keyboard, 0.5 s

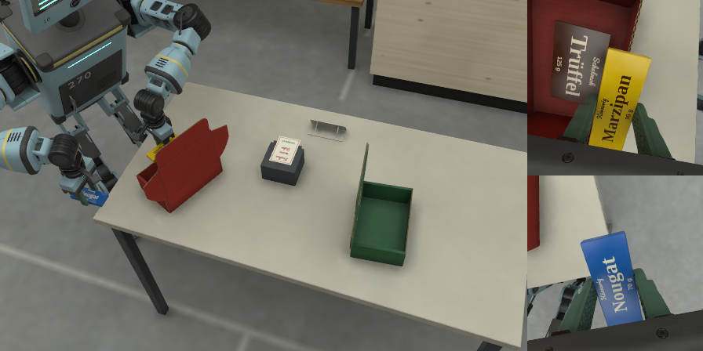R -627 1274 957, 0 100 0, -35 1 -94, 44. L -435 1330 1188, 0 100 2, -70 -1 71, 42. Base. Camera 1445, -6 78 62, 100 7 0

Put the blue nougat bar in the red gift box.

R> x2 L> x3 B 23 -21 -0.2
